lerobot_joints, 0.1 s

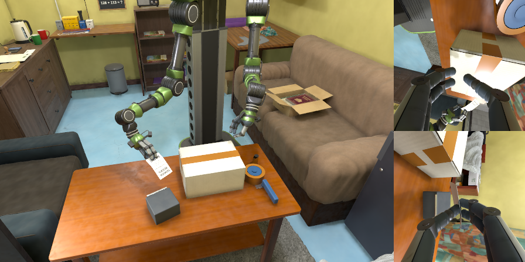R joints 60 14 77 29 -87 -85, 485 -564 202, 86 37 -35, 31 17 94, 0, tips 0 -5 145, 12 7 147, -12 8 146. L joints -31 17 88 11 -68 -149, 510 -143 229, -25 -42 -87, 96 -21 -18, 14, tips 0 16 145, 12 -15 146, -12 -14 146. Torso joints 549. Base. Camera 1362 -711 956, -75 32 -58, 40 92 -2
{"right_j1.pos": 60.4, "right_j2.pos": 14.5, "right_j3.pos": 77.0, "right_j4.pos": 29.1, "right_j5.pos": -86.9, "right_j6.pos": -84.9, "right_grip.pos": 0, "right_thumb_x.pos": 0.0, "right_thumb_y.pos": -5.2, "right_thumb_z.pos": 144.9, "right_index_x.pos": 11.5, "right_index_y.pos": 6.8, "right_index_z.pos": 146.8, "right_middle_x.pos": -11.5, "right_middle_y.pos": 8.0, "right_middle_z.pos": 146.1, "left_j1.pos": -31.2, "left_j2.pos": 17.2, "left_j3.pos": 88.0, "left_j4.pos": 10.6, "left_j5.pos": -67.9, "left_j6.pos": -149.1, "left_grip.pos": 11, "left_thumb_x.pos": 0.0, "left_thumb_y.pos": 16.2, "left_thumb_z.pos": 145.2, "left_index_x.pos": 11.5, "left_index_y.pos": -14.8, "left_index_z.pos": 146.3, "left_middle_x.pos": -11.5, "left_middle_y.pos": -14.4, "left_middle_z.pos": 146.3, "t1.pos": 548.7, "forward.pos": 0.0, "left.pos": 0.0, "turn_left.pos": 0.0}

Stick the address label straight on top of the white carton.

{"right_j1.pos": 56.4, "right_j2.pos": 11.8, "right_j3.pos": 87.3, "right_j4.pos": 27.6, "right_j5.pos": -98.9, "right_j6.pos": -91.4, "right_grip.pos": 0, "right_thumb_x.pos": 0.0, "right_thumb_y.pos": 4.9, "right_thumb_z.pos": 140.1, "right_index_x.pos": 11.5, "right_index_y.pos": -3.1, "right_index_z.pos": 142.4, "right_middle_x.pos": -11.5, "right_middle_y.pos": 0.2, "right_middle_z.pos": 142.8, "left_j1.pos": -31.2, "left_j2.pos": 17.2, "left_j3.pos": 88.0, "left_j4.pos": 10.6, "left_j5.pos": -67.9, "left_j6.pos": -149.1, "left_grip.pos": 11, "left_thumb_x.pos": 0.0, "left_thumb_y.pos": 16.5, "left_thumb_z.pos": 145.3, "left_index_x.pos": 11.5, "left_index_y.pos": -15.0, "left_index_z.pos": 146.1, "left_middle_x.pos": -11.5, "left_middle_y.pos": -14.8, "left_middle_z.pos": 146.1, "t1.pos": 548.7, "forward.pos": 0.0, "left.pos": -0.1, "turn_left.pos": 0.0}
